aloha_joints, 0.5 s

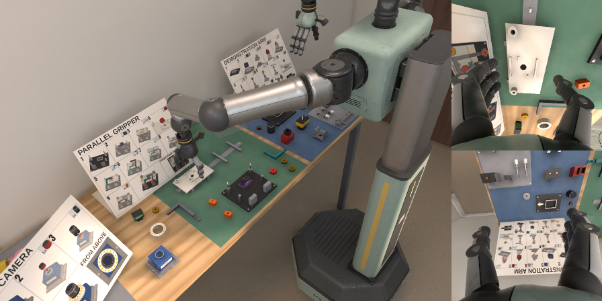R joints 138 37 -123 122 -70 31 79, 447 -187 343, 0 0 -100, 0 100 0, 126, tips 0 -75 145, 23 74 147, 0 74 147, -23 74 147. L joints 86 63 -109 81 -69 2 109, 512 483 67, -1 0 -100, -100 0 1, 93, tips 0 56 145, 23 -55 147, 0 -55 146, -23 -54 147. Torso joints 769. Base. Camera -382 1071 1098, 56 -49 -67, -72 -69 -9
[1.508, 1.101, -1.895, 1.421, -1.196, 0.029, 1.903, 0.74, 0.000, 0.056, 0.145, 0.023, -0.055, 0.147, 0.000, -0.055, 0.146, -0.023, -0.054, 0.147, 2.410, 0.649, -2.141, 2.123, -1.218, 0.539, 1.381, 1.00, 0.000, -0.075, 0.145, 0.023, 0.074, 0.147, 0.000, 0.074, 0.147, -0.023, 0.074, 0.147, 0.769, 0.000, 0.000, 0.000]

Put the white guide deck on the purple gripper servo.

[1.424, 1.058, -1.902, 1.358, -1.117, 0.018, 1.893, 0.74, 0.000, 0.057, 0.145, 0.023, -0.055, 0.147, 0.000, -0.055, 0.147, -0.023, -0.055, 0.147, 2.411, 0.649, -2.141, 2.125, -1.218, 0.539, 1.382, 1.00, 0.000, -0.075, 0.145, 0.023, 0.074, 0.147, 0.000, 0.074, 0.147, -0.023, 0.074, 0.147, 0.769, 0.000, 0.000, 0.000]
